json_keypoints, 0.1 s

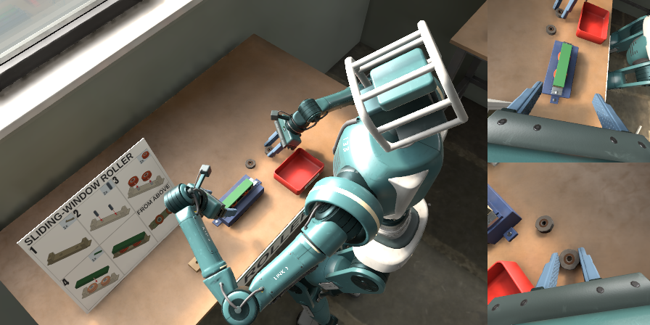R 397 -58 16, 42 43 -80, 72 -69 0, 34. L 381 259 133, -15 -57 -81, -98 15 8, 90. Base. Camera -43 771 1311, 31 -47 -83, -84 -54 -1
{"right": {"points": [347.1, -109.7, 111.3, 377.9, -38.9, 15.6, 417.0, -76.4, 15.8]}, "left": {"points": [399.8, 327.0, 230.0, 327.2, 267.6, 137.2, 435.3, 250.7, 128.5]}, "base": [0.0, 0.0, 0.000]}

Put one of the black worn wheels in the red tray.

{"right": {"points": [348.1, -110.3, 123.3, 389.7, -50.2, 27.6, 404.5, -63.7, 27.7]}, "left": {"points": [399.9, 326.7, 229.9, 327.3, 267.4, 137.0, 435.4, 250.4, 128.2]}, "base": [-0.1, -0.1, 0.000]}
